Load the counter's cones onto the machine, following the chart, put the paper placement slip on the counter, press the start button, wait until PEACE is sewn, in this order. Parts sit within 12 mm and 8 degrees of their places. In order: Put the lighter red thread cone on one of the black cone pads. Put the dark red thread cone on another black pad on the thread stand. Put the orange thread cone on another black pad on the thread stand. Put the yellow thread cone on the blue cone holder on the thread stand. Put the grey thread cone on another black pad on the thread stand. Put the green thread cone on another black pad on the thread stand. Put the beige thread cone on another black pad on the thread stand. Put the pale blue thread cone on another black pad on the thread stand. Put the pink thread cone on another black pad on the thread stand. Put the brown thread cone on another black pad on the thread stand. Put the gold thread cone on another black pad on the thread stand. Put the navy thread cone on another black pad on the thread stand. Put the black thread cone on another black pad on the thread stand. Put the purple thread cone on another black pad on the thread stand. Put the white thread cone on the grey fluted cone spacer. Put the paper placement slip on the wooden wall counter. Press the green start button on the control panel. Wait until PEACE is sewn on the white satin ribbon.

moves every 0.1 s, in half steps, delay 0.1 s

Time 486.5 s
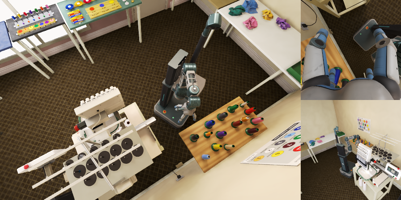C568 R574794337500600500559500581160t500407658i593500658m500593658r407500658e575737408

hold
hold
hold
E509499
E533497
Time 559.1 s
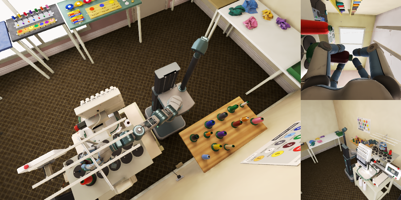C568 R409714240415497448467426559037t500463657i520500651m500520651r463500657e516748314

R489534493507500489500r520502493
R489538493509500487500r520502493
R490538495507500489500r520502493
R490536495507500489500r520502493
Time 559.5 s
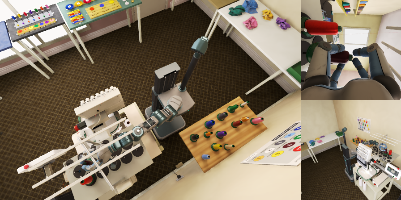C568 R407722238415505448462426556037t500463657i520500651m500520651r463500657e513749313

R492532495505500490500r520502493
R496528498503500493500r520502493
R500518500r520502493
R501510502r519502493
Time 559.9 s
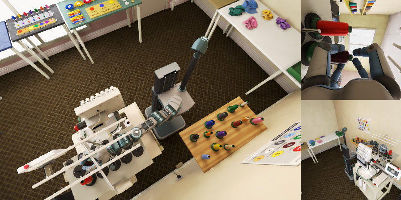C568 R406729237415513449457427553037t500463657i520500651m500520651r463500657e512751312

R500506500r519502493
Rr520502493
Rr520502493
Rr520502493
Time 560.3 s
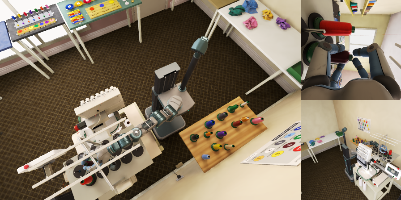C568 R406731238415513449457427553037t500464657i520500651m500520651r462500657e513750313

Rr519502493
Rr519502493
Rt500508498r514502496
Rt500502499r504500499
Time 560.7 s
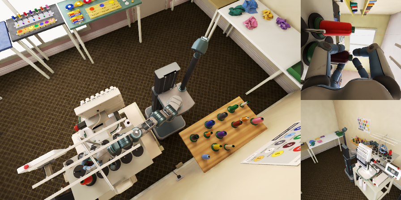C568 R406731238415513449456427553037t500464657i520500651m500520651r462500657e513750313

Rt500499500i501500500m500501500r499500500
Rt500497500i504500501m500504501r497500500
Rt500495500i508500501m500508501r495500500
Rt500492500i517500504m500517504r492500500
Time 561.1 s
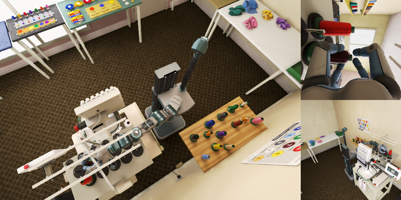C568 R406731238415513449457427553040t500461657i521500652m500521652r460500657e512750313

Rt500492500i518500504m500518504r492500500
Rt500498500i515500504m500516504r498500500
Ri510500503r502500500
Rm500506502r503500500
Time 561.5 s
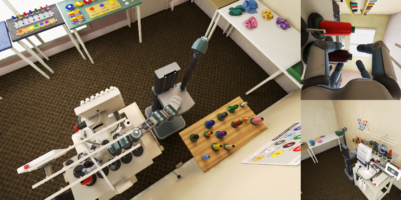C568 R406731238415513449457427553066t500453657i538500656m500538656r453500657e512750313

hold
Ri502500500
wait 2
R503488501
R504472502498500504500
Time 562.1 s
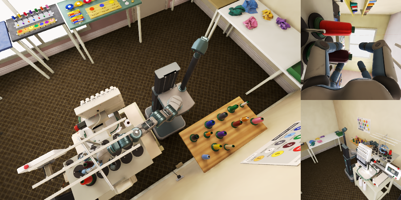C568 R406731238415513449456427553070t500455657i544500657m500544658r455500657e512750313

R510450505493500511500
R520434509490500518500
R541442510493498511500
R560456505498494501500
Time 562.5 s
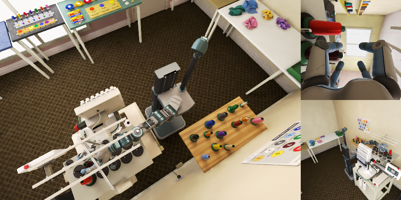C568 R408721239415505448462427556070t500455657i544500657m500544658r455500657e514749313

R585460501502490496500
R606458495505486492500
R621458490506484491500
R624462486506482491500
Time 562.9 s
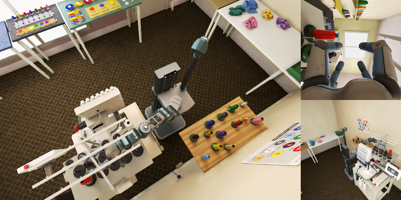C568 R425712239418506442457427553070t500455657i544500657m500544658r455500657e525743318

R622472480505480492500
R621478479505476492500
R614486478504474495500
R607492478502474496500
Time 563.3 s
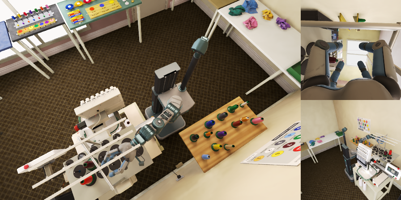C568 R448707235427512433448427545070t500455657i544500657m500544658r455500657e537739324

R607498478501472497500
R610498481501470497500t500505500i495500500m500494500r505500500
R615496492503466498500
R620492503507464496500t500505500r505500500
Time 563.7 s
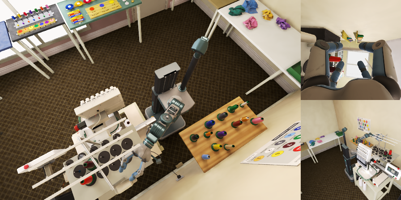C568 R471705230441514420439428533070t500455657i544500657m500544658r455500657e545737332

R620486519510464494500t500501500r502500500
R622480530515466490500t500505499i492500498m500492498r508500498
R616478538521468492500t500502499i497500499m500496499r503500499
R606480545521470492500t500507498i491500497m500490497r510500497
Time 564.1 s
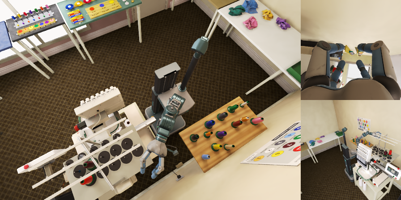C568 R501703233466522409430430509057t500461657i539500657m500537657r461500657e546737340

R590486543517472494500t500499501i502500501m500504501r498500501
R581492539517474497500
R581500539515474498500
R586506540515472498500
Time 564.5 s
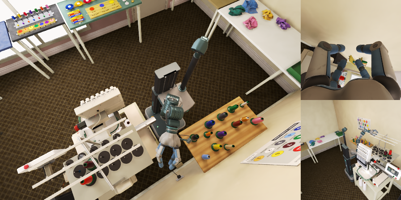C568 R521699242485535408427433486053t500463657i536500656m500535657r465500657e536737339

R596514548513466499500m500501500
R603526549513462499500
R601536548509460499500
R596544544506458499500
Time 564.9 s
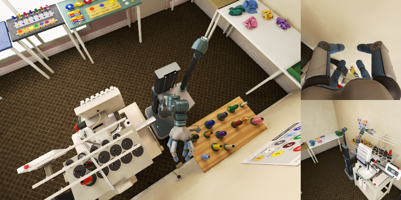C568 R542703251506544410433435464057t500462658i537500657m500538657r463500657e532737343

R583546538503462498500
R571546531502466499500
R571552527499468498500
R575560529498466497500
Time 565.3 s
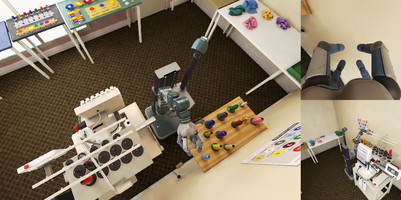C568 R557710259526546415443436448057t500462658i538500657m500538657r463500657e526737357

R583572535495462496500
R589584537494460494500
R588590539491462494500
R584594540490464492500
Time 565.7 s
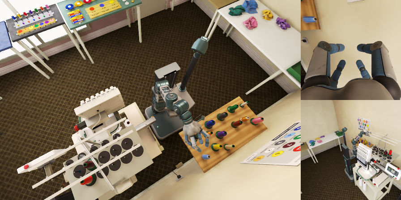C568 R576726266550543424458435436057t500462658i538500657m500538657r463500657e521737370

R581598539491466489500
R579600540491468489500e498498527
R578602541490470487500
R574602543489474486500
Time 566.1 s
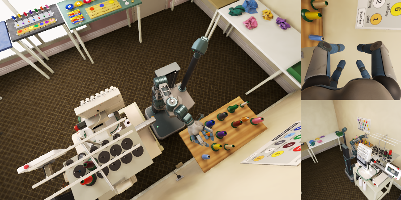C568 R594745275569534436470433432057t500462658i538500657m500538657r463500657e519737379

R569602539490478485500
R567602539490480485500
R563596543490482485500
R559592541492486486500
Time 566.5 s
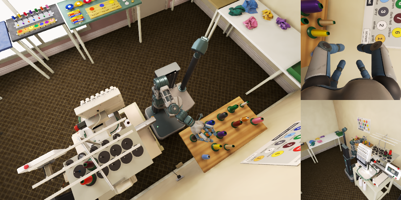C568 R609766284582521447474431433057t500462658i538500657m500538657r463500657e519737377

R555586539492488486500
R549578538493490488500
R537562529495494489500
R527544521497496492500
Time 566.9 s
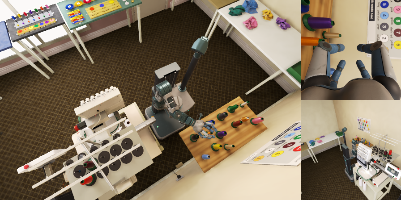C568 R621784293588510453473429435057t500462658i538500657m500538657r463500657e525737364

R521534515497498495500
R517528513497498495500e529512470
R510516508e519510481
hold
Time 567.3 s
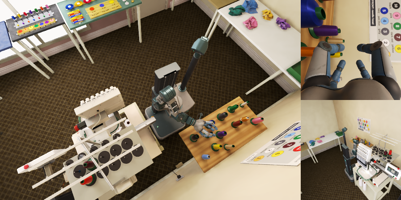C568 R626792297589504455471429436057t500462658i538500657m500538657r463500657e531739355

hold
hold
hold
R506512501
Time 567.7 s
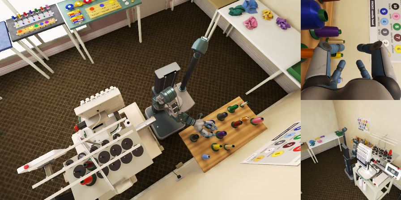C568 R626793297589503455470429436057t500462658i538500657m500538657r463500657e532739354

R508526502
R510538501
R506542499e529524460
R503540501
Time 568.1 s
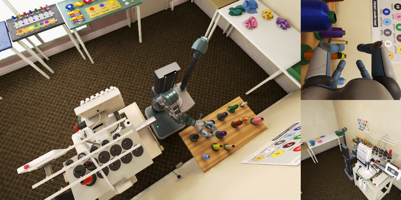C568 R628798297589504455471429436057t500462658i538500657m500538657r463500657e535741350

R501534502
R500526500
R501518497
hold
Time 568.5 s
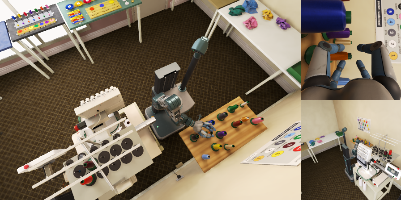C568 R628805297589504455470429436057t500462658i538500657m500538657r463500657e540745342

hold
R500500500
Rt500507500i495500500m500494500r506500500
Rt500513500i489500500m500488500r512500500
Rt500513500i489500500m500488500
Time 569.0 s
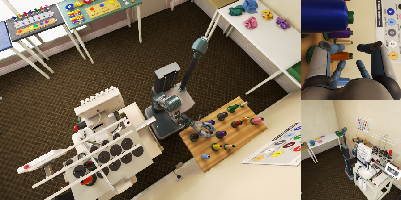C568 R628806297589503455470429436055t500463658i537500657m500537657r463500657e541746341

Rt500513500i488500500m500488500r512500500
Rt500499499i488500500m500489500r499500499
Rt500504498i498500499m500498499r506500497
Rt500507496i496500497m500495496r513500494
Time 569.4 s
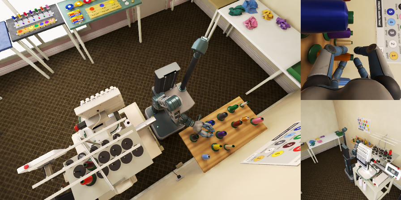C568 R628806297589504455470429436030t500473659i523500657m500523658r469500659e541746341

Rt500512495i492500494m500491494r518500493
Rt500512495m500490494r518500493
Rm500492496
Rt500508497i501500500m500497498r512500495
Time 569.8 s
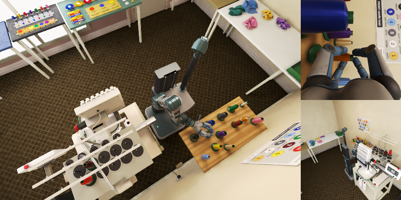C568 R628806297589503455470429436026t500474657i518500654m500520655r471500657e541746341

Rm500498499
Rr513500495
hold
R500496500
R500492500
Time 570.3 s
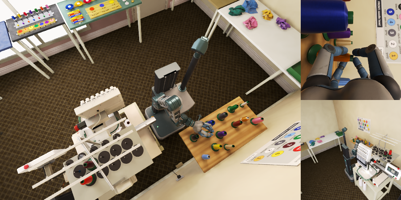C568 R628806297589503455470429436026t500475657i519500654m500520655r471500657e541747341

R500486500i499500500m500497499
R500480500t500501500i500500501m500499500r501500500
R500480500r499500501
R500484500r500500501
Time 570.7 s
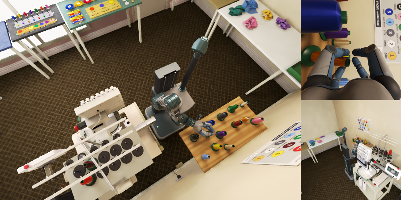C568 R628802297589503455470429436016t500482655i519500654m500517654r483500653e539744344

R500492500t500499503i502500503m500503504r497500504
R500496500i501500503
Rt500501502m500501503r499500503
Ri497500501m500498501r502500501
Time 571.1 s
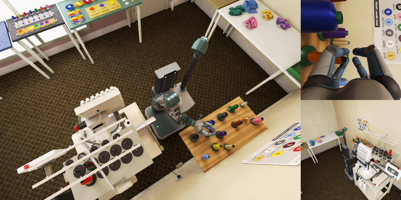C568 R628801297589503455470429436020t500481657i520500657m500520657r480500657e538743346

Rt500504498i495500498m500494498r505500498
Rt500508497i489500495m500488495r512500495
R500504500t500510495i487500493m500487493r514500493
R500506500t500505497i493500496m500493496r508500496
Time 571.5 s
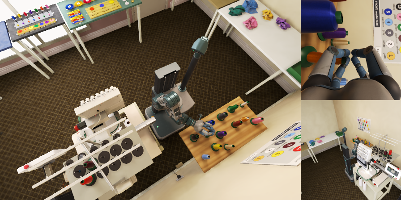C568 R628801297589504455470429436008t500486656i513500655m500512655r485500656e538743346

Rt500497500i503500500m500504500r499500499
Rt500484502i517500503m500517503r485500502
R498504501t500479503i525500504m500525504r477500503
Rt500478502i522500503m500523503r477500503
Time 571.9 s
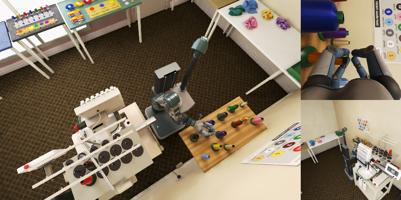C568 R628801297589504455471429436022t500478656i519500655m500519655r480500656e538743346

Rt500488500r486500501
Rt500495500i506500500
hold
hold
hold
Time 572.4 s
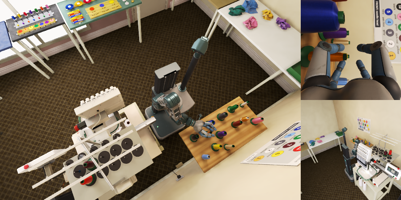C568 R628801297589504455470429436057t500462658i537500657m500538658r462500657e538743345

R498510504500498500500
R493518507
R490520504e506522482
R494514501e503520493
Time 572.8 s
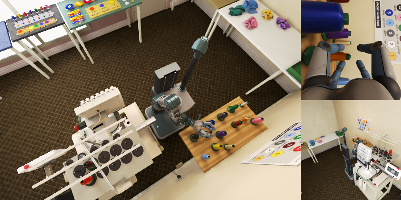C568 R627804298590504456471429435057t500462658i538500657m500538658r462500657e539744343

R499508503
hold
hold
Rt500507500i495500500m500494500r506500500
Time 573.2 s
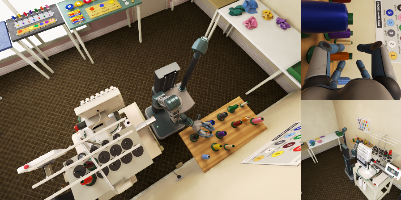C568 R626806298590504456471429436057t500462658i538500657m500538658r462500657e540747342

Rt500513500i489500500m500488500r512500500
Rt500513500i489500500m500488500r512500500
Rt500513500i488500500m500488500r512500500
Rt500500499i488500500m500489500r499500500
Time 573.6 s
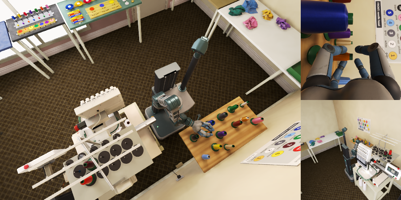C568 R626805298590504456471429436036t500472658i528500657m500527658r470500658e540747342

Rt500504498i498500499m500497498r507500497
Rt500507496i495500496m500495496r513500494
Rt500512495i492500494m500491494r519500492
Rm500491495
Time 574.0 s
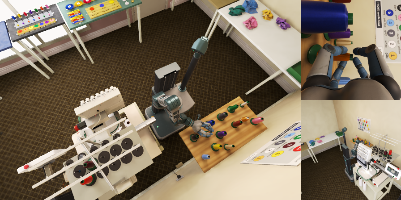C568 R626805298590504456471429436028t500474658i521500655m500520655r470500658e540747342

hold
Rt500507497i501500500m500498499r512500495
Rm500499499
hold
Rr513500495
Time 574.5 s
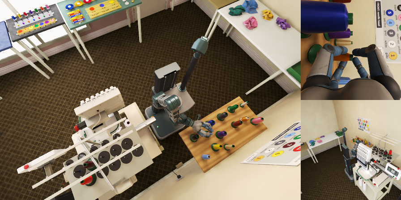C568 R626805298590504456471429436027t500474657i519500654m500520655r471500658e540747342

R500498500
R500492500
R500484500
R500480500
R500480500
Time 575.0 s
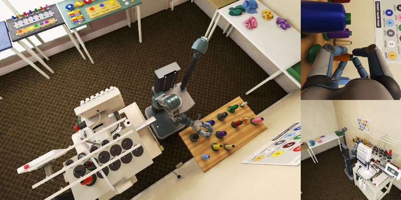C568 R626804298590504456471429436027t500474657i519500654m500520654r471500658e539746343

R500484500
R500490500
hold
hold
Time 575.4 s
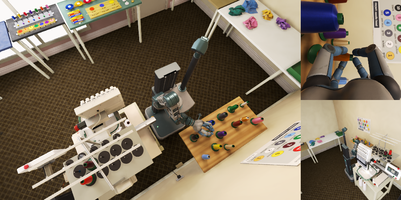C568 R626801298590503456471429436027t500474657i519500654m500520654r471500658e537743347

hold
R496488493
R489474486500502500500
R480454475499504498500
